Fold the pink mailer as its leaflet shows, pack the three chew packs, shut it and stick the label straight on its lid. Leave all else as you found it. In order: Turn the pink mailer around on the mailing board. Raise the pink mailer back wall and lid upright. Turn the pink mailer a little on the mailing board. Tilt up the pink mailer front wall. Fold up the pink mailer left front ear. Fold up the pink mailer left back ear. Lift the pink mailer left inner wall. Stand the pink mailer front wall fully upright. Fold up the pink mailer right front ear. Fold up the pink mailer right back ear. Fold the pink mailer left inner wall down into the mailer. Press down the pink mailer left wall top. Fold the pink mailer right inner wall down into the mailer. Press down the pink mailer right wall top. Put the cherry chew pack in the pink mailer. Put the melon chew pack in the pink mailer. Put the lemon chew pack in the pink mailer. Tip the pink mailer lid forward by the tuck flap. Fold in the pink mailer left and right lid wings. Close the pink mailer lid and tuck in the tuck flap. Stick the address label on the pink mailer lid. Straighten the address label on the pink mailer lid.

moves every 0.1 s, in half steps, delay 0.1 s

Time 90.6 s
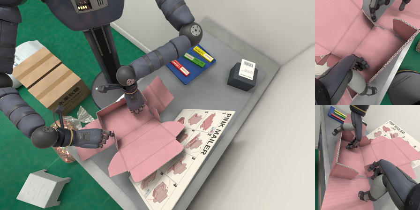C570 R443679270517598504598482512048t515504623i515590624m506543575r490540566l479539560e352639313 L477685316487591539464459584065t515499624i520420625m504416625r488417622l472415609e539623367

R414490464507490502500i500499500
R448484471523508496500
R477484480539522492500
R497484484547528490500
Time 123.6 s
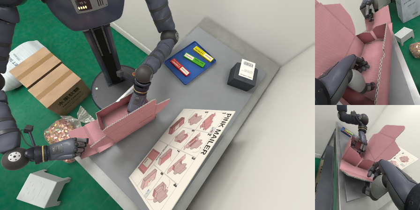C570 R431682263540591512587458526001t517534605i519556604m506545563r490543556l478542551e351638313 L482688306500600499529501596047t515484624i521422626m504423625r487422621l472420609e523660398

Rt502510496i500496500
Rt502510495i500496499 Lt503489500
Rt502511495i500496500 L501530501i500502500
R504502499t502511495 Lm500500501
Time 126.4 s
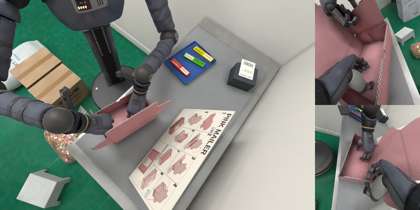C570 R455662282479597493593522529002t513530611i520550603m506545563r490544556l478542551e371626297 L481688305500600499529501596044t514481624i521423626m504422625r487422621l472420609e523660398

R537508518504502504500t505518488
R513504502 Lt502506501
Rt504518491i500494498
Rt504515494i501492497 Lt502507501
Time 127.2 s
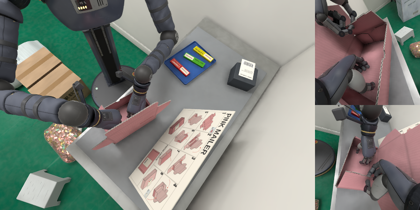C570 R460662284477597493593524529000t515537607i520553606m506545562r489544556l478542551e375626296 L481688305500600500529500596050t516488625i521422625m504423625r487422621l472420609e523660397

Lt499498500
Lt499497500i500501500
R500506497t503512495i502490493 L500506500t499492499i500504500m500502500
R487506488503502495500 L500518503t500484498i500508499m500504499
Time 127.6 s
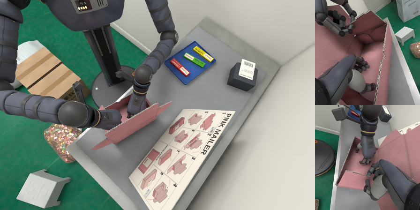C570 R459662284477597493593524529000t515537607i520553606m506545562r489544556l478542551e375626296 L481688305500600499529500596049t516487625i521423626m504423625r487422621l472420609e522660398

R472504477504502489500 L500530506501502501500t500479497i500510499m500505499
R457506466504502483500 L500532506t501482498i500506499m500503500
R449510460505502482500t503511496i502489492 Lt501488499i499500500m500499500
R446516457507500483500 Lt501492499i500498500
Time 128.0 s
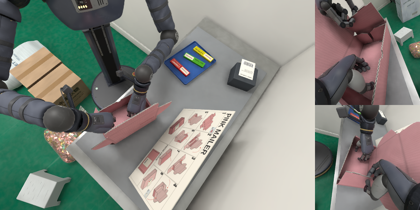C570 R452661279487599495595514528000t515537607i519552606m506545562r489544556l478542551e365626299 L481688306500600500530500596039t514483624i521430625m504427625r487422621l472420609e523660398

R447522459507500483500 Lt501494500i500497501
R450526462507500483500 Lt501495500i500495501m500498501
R455528465507500483500t502508497i501492494 Lt501496500m500498501
R473522476t501503499i500498498 Lt501497501i500494501m500498501
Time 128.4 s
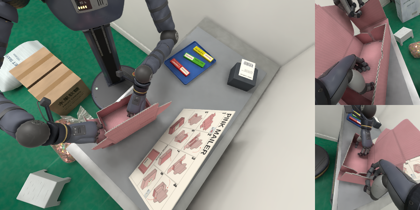C570 R442664272499600500596501529000t515537608i520551605m506545562r489544556l478542551e355628303 L481688306500600500530500596041t514484624i521430624m504426624r487422621l472420609e523660398

R489514488t500499500i500501501
Rt500498500i500503501 Lt501498501m500497501
Rt500497500i500504501
Rt501496499i500505500 Li500495500
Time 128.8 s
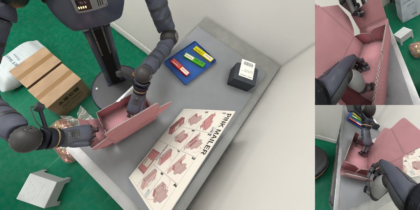C570 R440665271500600500596500529000t515534608i520554606m506545562r489544556l478542551e354628304 L481688306500600500530500595043t514485624i521428625m504425625r487422621l472420609e523660397

Rt502489499i499513501m500499505r500498503l500498504 Lt501498500
Rt501481497i497520501m500499506r500499503l500499503
Rt500485500i497519502m500500506r500499505l501498506
Rt500491500m500500506r500499503l501499503
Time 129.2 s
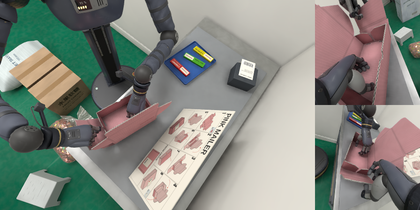C570 R440666271500600500596500529025t516519606i518573607m506544568r490542559l478540554e354628304 L481688306500600500530500595044t514485624i521426624m504426625r487422621l472420609e523660397

Ri499505500m500500505r501497504l501500502
Rt500499500i499501500m500499504r500499505l500500502
Rr500499504
Rm500500501
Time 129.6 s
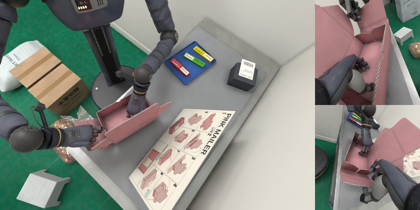C570 R440666271500600500596500529030t516515607i516577608m506543573r490540565l478539557e354628304 L481688306500600500530500596044t514485624i521426624m504426625r487422621l472420609e523660398

R501498492500500497500m500500501r500500501l501500502
R484478476502496485500
R466456461505490472500
R453450456506486465500t500501500
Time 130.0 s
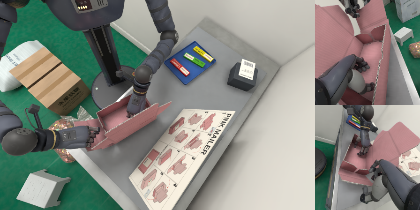C570 R437660267511599502594489532030t516515607i516577608m506543574r490540566l479539559e351627304 L481688306500600500530500595044t514485624i521425624m504426625r487422621l472420609e523660398

R447458459506486465500
R437480456508486466500
R436500455506486468500
R458508468504492480500
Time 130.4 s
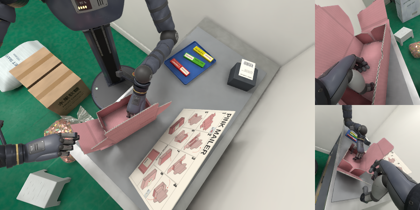C570 R425654259535593508584465540029t516516607i516577608m506543574r490540566l479539559e348627307 L481688306500600500530500596044t514485624i521425624m504425625r487422621l472420609e523660398

R487506485
hold
hold
R502504496500500500500
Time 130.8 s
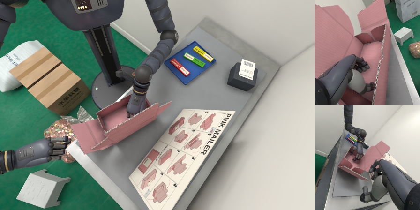C570 R423654258538592509583462541029t516516607i516577608m506543574r490540566l479539559e348627307 L481688306500600500530500595044t514485624i521425624m504426625r487422621l472420609e523660398

R502504496
Rt500500501i500501502m500500501
Rt502496508i500507510m500501512r500499505l500499501
Rt502487515i501518516m499512532r499501525l501497513
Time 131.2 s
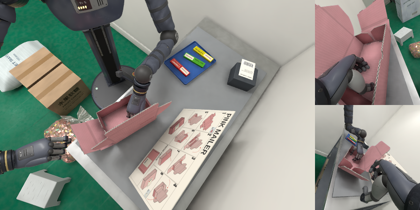C570 R423654258538592509583462541031t516515609i516579611m506543577r490540567l479539560e348627307 L481688306500600500530500595045t514485624i521425624m504426625r487422621l472420609e523660398

Rt499477515i502522514m498540547r497526550l499509538
Rt498477508i504517506m498559537r497560549l495541547
Ri502507501m499551518r499559530l491561531
Ri503504499m500527503r500542506l494552507
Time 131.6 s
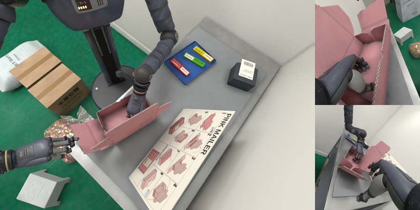C570 R423654258538592509583462541094t515490624i519601626m504597626r487589624l474574610e348627307 L481688306500600500530500595045t514485624i521425624m504426625r487422621l472420609e523660398

Rt500497499m500510499l499526495
Rr500508498l500511495
R500504494t500508501i501494501m500496500r500497499l500495502
R490506495500504497500t500517501i500488501m500488500r500489499l500490504
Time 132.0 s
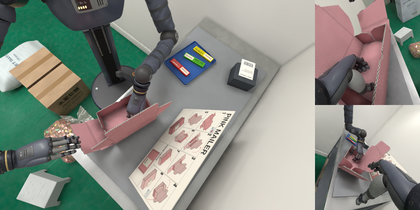C570 R423654258538592509583462541096t515489623i521604625m504605625r488604622l472600605e348627307 L481688306500600500530500595045t514485624i521425624m504426625r487422621l472420609e523660398

R482510495499508493500i500488501m500488500r500488500l500491504
R476512494499508490500t499512500i500489500m500489500r500488500l500492502
R478514496502508490500t499506500i500489500m500488500r500488500l500494501
R480516496501510492500t500504500i500501500m500499500r500496500l500498500e473500518
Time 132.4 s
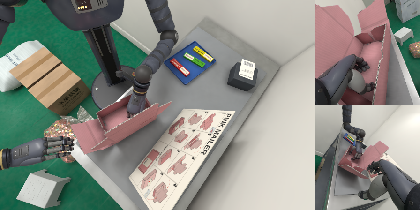C570 R418656258544589506582457536067t515507624i521588626m504590625r488588622l472587609e343629311 L481688306500600500530500596045t514485624i521425624m504426625r487422621l472420609e523660398

R486520496499510490500t501514499i500497500m500498499r500497500
R490526498499510490500t500503500i500496500m500496500r500497500l500499500
R494528500501508492500i500497500m500495500
R500530500501508492500i500496500m500495501
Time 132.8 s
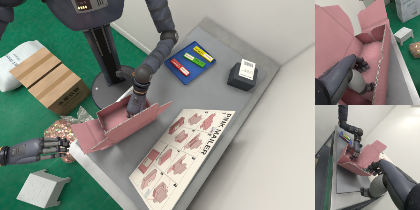C570 R416660258551586502582451531057t515513624i521584626m504585625r488584622l472586609e338630315 L481688306500600500530500596045t514485624i521425624m504426625r487422621l472420609e523660398

R504530502499510490500t500507500i500497500m500499500
R507530502499510490500t501520497i500491499m500497499
R507528502501508492500t500503500i500499500m500498500
R508528503501508492500t500492500m500499500
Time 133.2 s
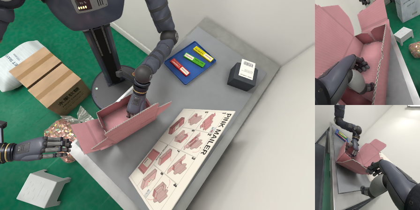C570 R417666259557582499580445526041t515525623i521578625m504582625r488583621l472585609e337634320 L481688306500600500530500596045t514485624i521425624m504426625r487422621l472420609e523660398

R510528505501508492500i500504500
R514526507500506494500
R518520505
R524508509
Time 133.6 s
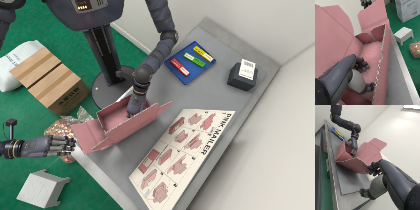C570 R419670261560580496578442522055t515512624i521582625m504582625r488583622l472585609e337638323 L481688306500600500530500596045t514485624i521425624m504426625r487422621l472420609e523660398

R533496513500496500500
R544486520500488500500e511498488
R552480523500482500500e518496478
R558482523501478501500
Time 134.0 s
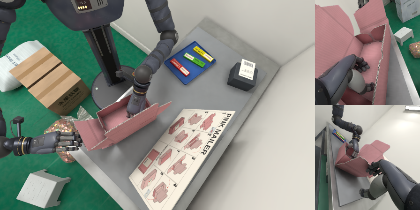C570 R428667266560580500576442528056t515512624i521582625m504582625r488583622l472585609e339638321 L481688306500600500530500596045t514485624i521425624m504426625r487422621l472420609e523660398

R562488525501478501500
R562490525500480500500
R562494528500484500500
R560502532
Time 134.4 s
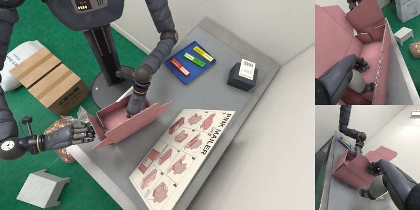C570 R440665273559580509572443539056t515512624i521582625m504582625r488583621l472585609e347640316 L481688306500600500530500595045t514485624i521425624m504426625r487422621l472420609e523660398

R559510533
R555524532
R552530529500498500500e520516501
R543532521495498510500
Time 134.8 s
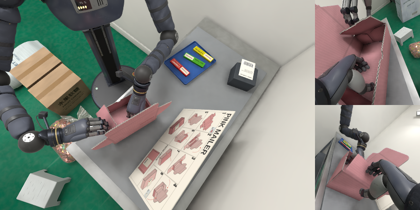C570 R452668281559580510571443540054t515512624i521580625m504582625r488583622l472585609e352644317 L481688306500600500530500596045t514485624i520425624m504426625r487422621l472420609e523660398

R533528513490500519500i501503500 L503530503500500500500
R522524507484502527500i501503500
R515518502481500533500
R511516501482500534500i500501501
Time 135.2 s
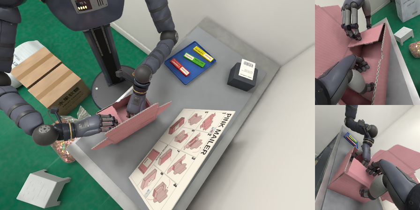C570 R456673283543590501580461546057t515511624i521584625m504582625r488583622l472585609e353641313 L481688306500600500530500596045t514485624i520425624m504425625r487422621l472420609e523660398

R513516499482500534500t500500501
R513516499481500536500i500499501
R513518499479500534500i500499500
R511518501479500534500t500502500i500501500r500497500l500496500
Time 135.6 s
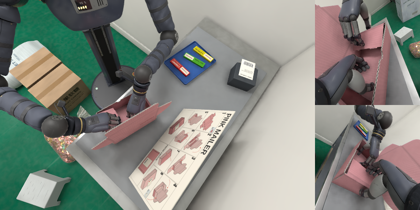C570 R457676283519597487587489549057t515510625i521583626m504582625r488583622l472585609e358636307 L481688306500600500530500596045t514485624i520425624m504425625r487422621l472420609e523660398

R510518499482500534500t501510499i500497499m500498500r500496500l500495500
R509516498485500529500t502523496i500491499m500494499
R504514496491498524500t503535492i499483498m500491498
R503512495498498515500t503537490i499483498m500491498
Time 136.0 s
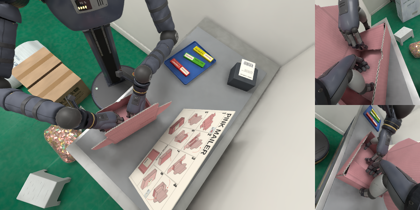C570 R457679283498597476586514549046t515516624i521578625m504577624r488579622l472580609e364634303 L481688306500600500530500596045t514485624i520425624m504425625r487422621l472420609e523660398

R506510498504496510500t503537489i499482497m500490499r500497500l500498500
R510510499504496507500t502534489m500491499r500492500l500492500
R511510501504496507500t502531490r500492500
R513512499504498504500t503531490i500491498
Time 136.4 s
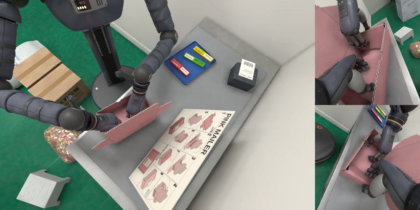C570 R455679282492597476584520550027t516525623i520566624m504567623r488574622l472575609e366633302 L481688306501600500530500596045t513485624i520426624m504425625r487422621l472420609e523660398

R513516499504498504500
R511520498i500493498
R512522495
R512526495t503532488i500489497m500494500r500498500l501498500
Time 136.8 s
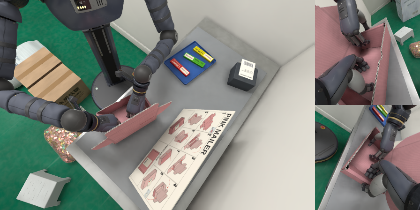C570 R454680281488596476584522550020t517529622i520563623m504565623r488571622l472572609e368633301 L481688306501600500529500596045t513485624i520425624m504425625r487422621l472420609e523660398

R510526496t502531488m500494499r500494500l501494500 Li501498501
R509526495503498497500t502531488i500490497
R506530492504498496500l500496500 Li501499501
R505534490506500495500
